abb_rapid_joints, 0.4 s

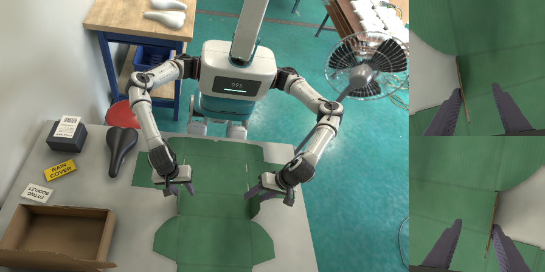R joints 113 31 -117 62 -49 79 24, 586 -186 886, 0 32 -95, 0 -95 -32, 52. L joints 109 21 -109 60 -54 78 34, 587 88 886, 1 -32 -95, -1 -95 32, 53. Torso joints 215. Base. Camera 952 -205 1781, -58 8 -81, -3 99 12
T_ROB_R: MoveAbsJ [112.7,30.6,-116.7,61.7,-48.8,78.9,23.7], vmax, fine, tool0;
T_ROB_R: g_MoveTo 52.1;
T_ROB_L: MoveAbsJ [109.0,20.7,-109.0,60.2,-53.6,77.6,34.1], vmax, fine, tool0;
T_ROB_L: g_MoveTo 52.6;
Set_torso [215.2];
Set_base [0.0,0.0,0.0];

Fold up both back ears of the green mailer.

T_ROB_R: MoveAbsJ [109.5,24.3,-117.6,63.0,-47.6,71.8,28.5], vmax, fine, tool0;
T_ROB_R: g_MoveTo 51.8;
T_ROB_L: MoveAbsJ [104.7,12.8,-108.8,57.0,-54.0,72.6,37.8], vmax, fine, tool0;
T_ROB_L: g_MoveTo 52.3;
